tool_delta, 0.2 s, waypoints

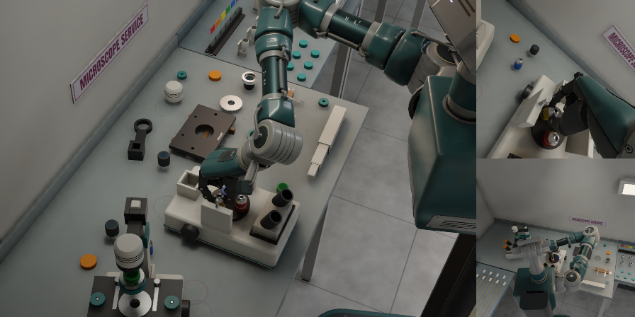R 14 1083 889, 2 100 1, -92 1 39, 6, tips 11 31 124, 21 60 125, 7 45 69, -10 42 62, -22 40 56. Base. Camera 1186, 4 73 68, 100 -5 0

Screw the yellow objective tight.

R499500499500500501501t506498499i494503500m500500499l501500499 B500499500
